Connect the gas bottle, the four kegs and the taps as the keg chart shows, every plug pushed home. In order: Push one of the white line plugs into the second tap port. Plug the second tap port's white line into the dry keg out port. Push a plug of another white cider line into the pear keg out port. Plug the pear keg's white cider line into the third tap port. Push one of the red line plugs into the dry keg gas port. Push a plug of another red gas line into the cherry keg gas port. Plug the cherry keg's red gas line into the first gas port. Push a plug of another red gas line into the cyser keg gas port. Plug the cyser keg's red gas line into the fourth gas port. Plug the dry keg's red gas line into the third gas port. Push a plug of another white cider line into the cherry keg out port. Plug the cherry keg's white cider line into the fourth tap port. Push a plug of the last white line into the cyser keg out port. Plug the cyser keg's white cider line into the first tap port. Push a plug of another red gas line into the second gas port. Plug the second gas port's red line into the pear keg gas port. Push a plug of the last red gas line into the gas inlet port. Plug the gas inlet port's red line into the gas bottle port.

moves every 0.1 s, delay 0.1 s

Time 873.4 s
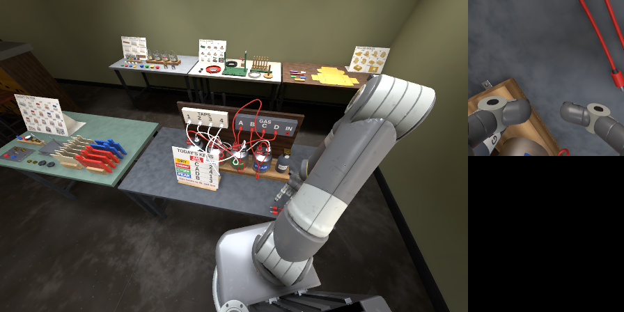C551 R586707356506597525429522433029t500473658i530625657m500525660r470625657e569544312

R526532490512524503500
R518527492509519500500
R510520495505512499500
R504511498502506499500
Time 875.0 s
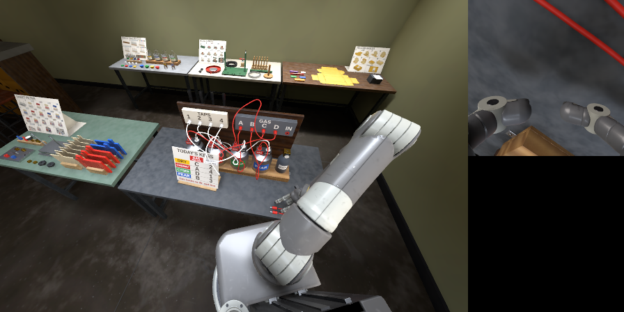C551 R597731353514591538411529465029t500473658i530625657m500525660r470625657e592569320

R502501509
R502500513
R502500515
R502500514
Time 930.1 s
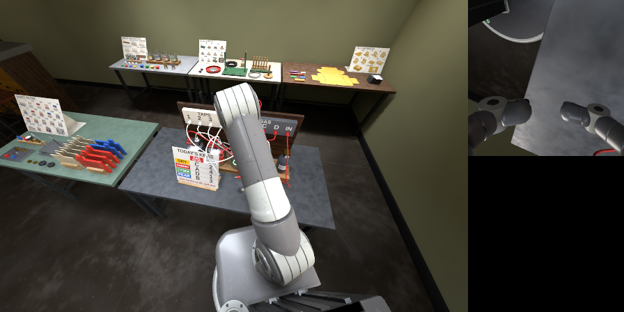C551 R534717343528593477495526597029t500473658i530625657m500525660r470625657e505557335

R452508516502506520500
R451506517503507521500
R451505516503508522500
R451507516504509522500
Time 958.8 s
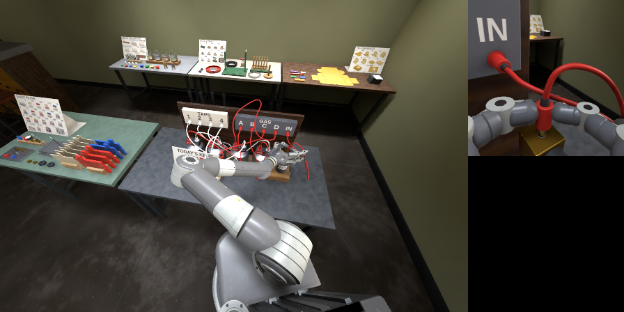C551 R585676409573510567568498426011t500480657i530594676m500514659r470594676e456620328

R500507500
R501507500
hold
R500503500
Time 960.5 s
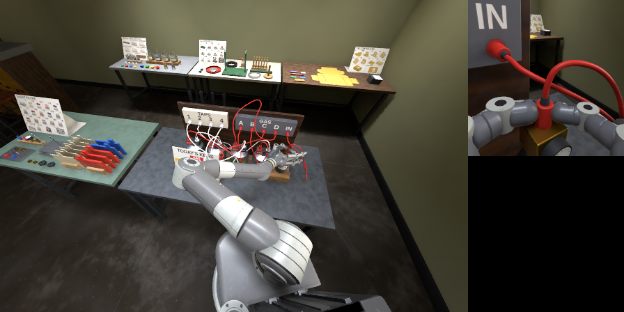C551 R585680410573510567568498426011t500480657i530594676m500514659r470594676e457623329

R501501500
hold
hold
R500500500t500513494i500503499m500480489r500503498
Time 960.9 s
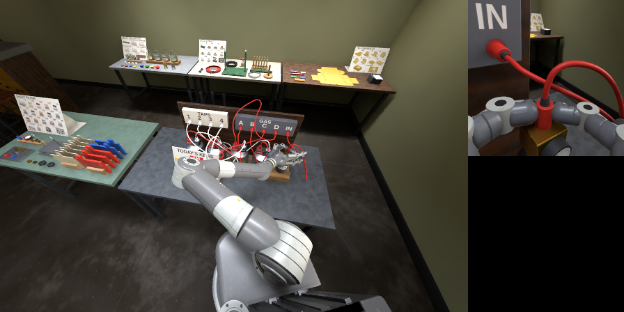C551 R585680409573511567568498426011t500480657i530594676m500514659r470594676e456622328

R500499500499500500500t500505497i500514493m500492495r500515492
R500498500t500496500i500519489m500505500r500517491
R500497500t500493500i500521487m500510501r500522486
Rt500493500i500518487m500511501r500517487
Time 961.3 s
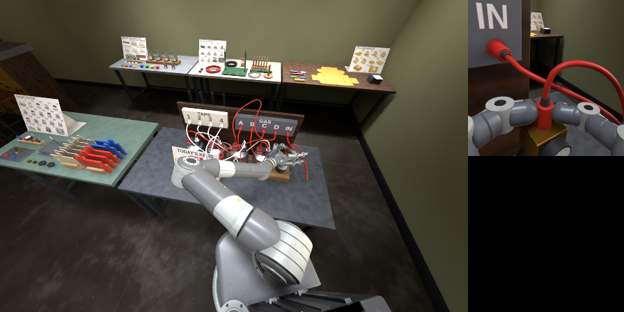C551 R585679409573511567568497426013t500479657i530606671m500515659r470606671e456621328

R500498499t500494501i500512491r500513489
R498498498t500498500i500507494m500503500
R495496496r500504498
R492491493m500499500
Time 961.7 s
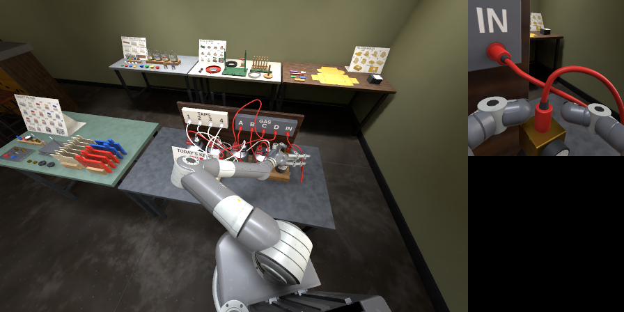C551 R584678409573511567568497426030t500473658i530623658m500526660r470623658e456620328

R490486491
R489483489
R487480488
R483474485e486479475
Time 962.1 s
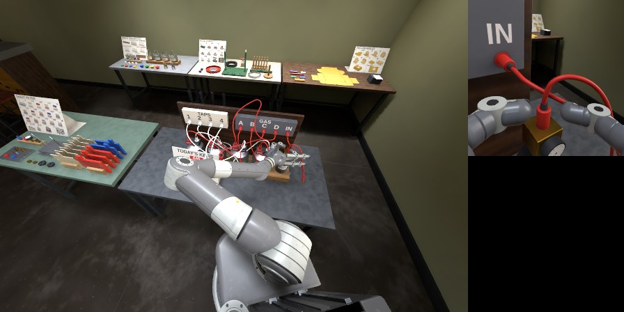C551 R580673405573511567568497426029t500473657i530625657m500525660r470624657e452615323

R480468481500501501500e484472467
R481467479499504505500
R485470481497508511500
R493478485495511516500
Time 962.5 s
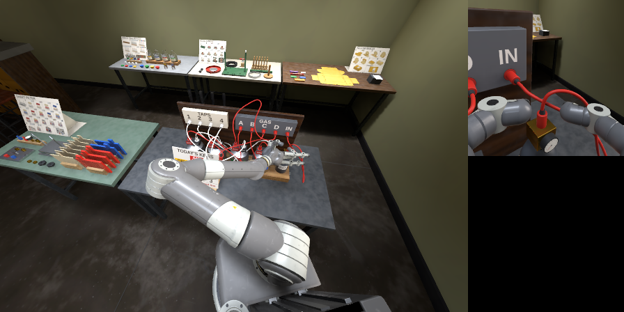C551 R572660397574514565566499425029t500473657i530625657m500525660r470624657e446600310

R499486489495512519500
R501491492495512520500
R502494494495512521500
R502494493495512523500
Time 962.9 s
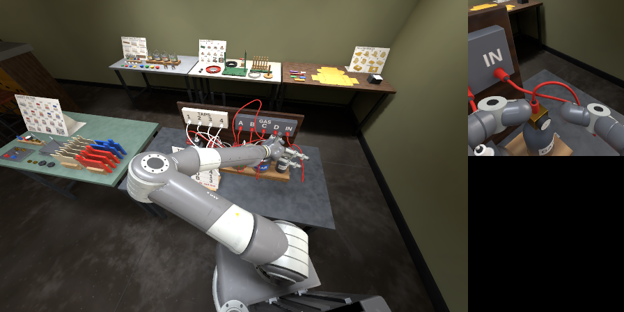C551 R570653391576543549549511414029t500473657i530625657m500525660r470624657e447584300

R506494490495512526500e520469512
R509495488495512529500e534451517
R510497487495513530500e544448521
R510499487495513531500e551450523
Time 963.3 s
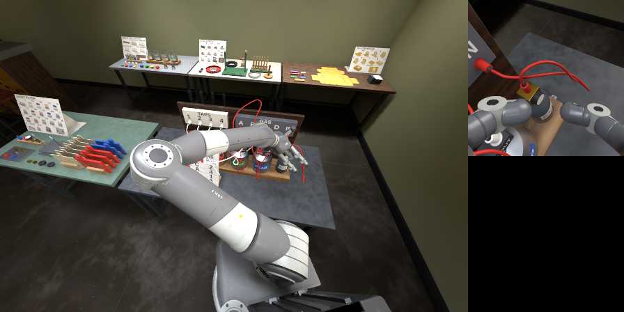C551 R571652386563570534530519406029t500473657i530625657m500525660r470624657e454573304

R511499486495512531500e558453523
R513499484495512531500e563458522
R513500482495513530500e565464521
R512500483495514529500
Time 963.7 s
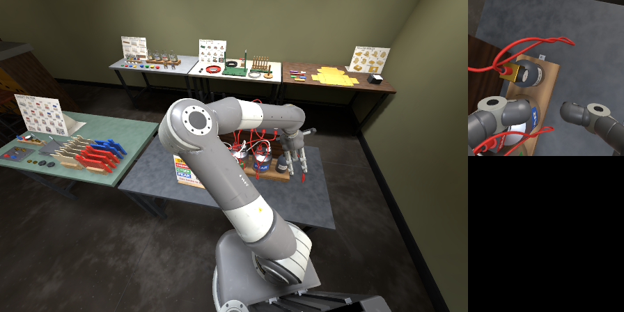C551 R575652379530593520502520402028t500473657i530625657m500525660r470624657e478554313

R511498484496515528500e558483521
R509493484499514526500e552487514
R505488485501513524500
R502486484501510517500
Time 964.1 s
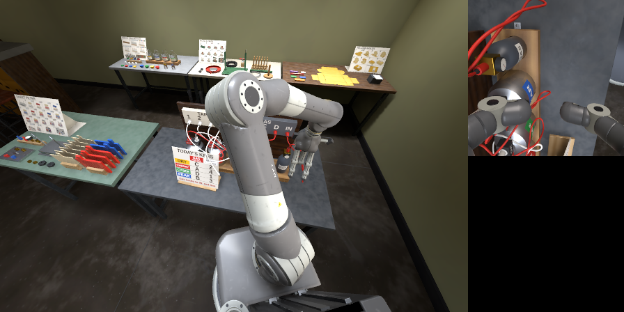C551 R578650371489598514471510405028t500473657i530625657m500525660r470624657e506543320

R500488485501505510500
R498493490
R500498496500501501500
R500500500
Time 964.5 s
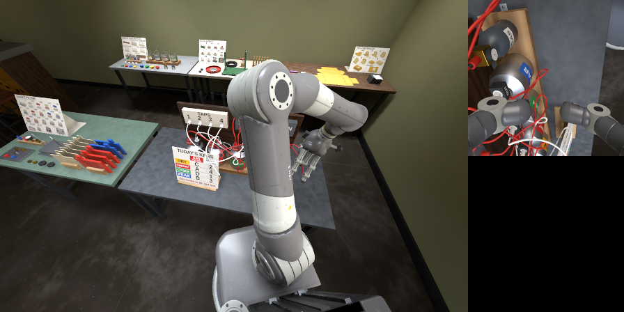C551 R577646366478596517463508407028t500473657i530625657m500525660r470624657e511540317

hold
R500500500
hold
hold
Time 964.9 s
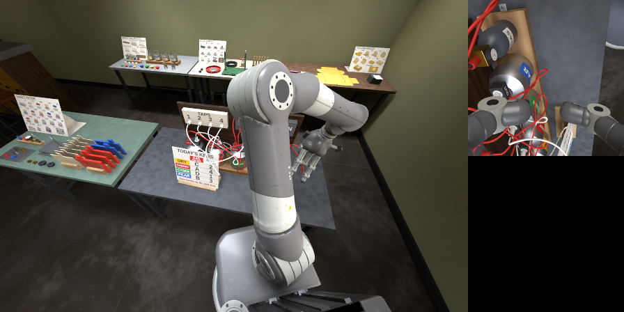C551 R577646366478596517463507408028t500473657i530625657m500525660r470624657e511540317

hold
hold
hold
hold
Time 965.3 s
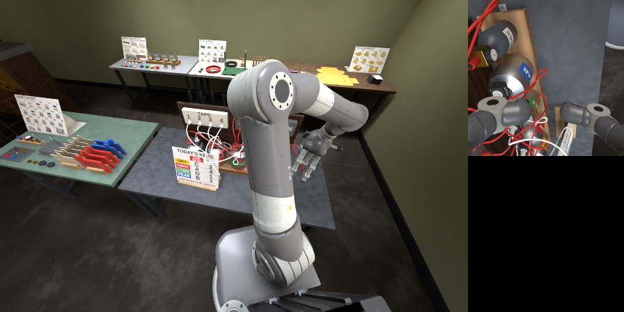C551 R577646366478596517463507408028t500473657i530625657m500525660r470624657e511540317

hold
hold
hold
hold
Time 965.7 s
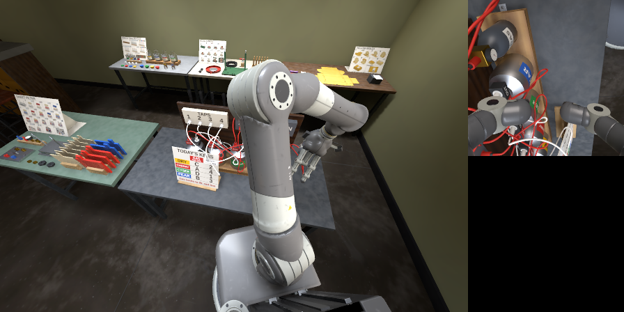C551 R577646366478596517463507408028t500473657i530625657m500525660r470624657e511540317

done
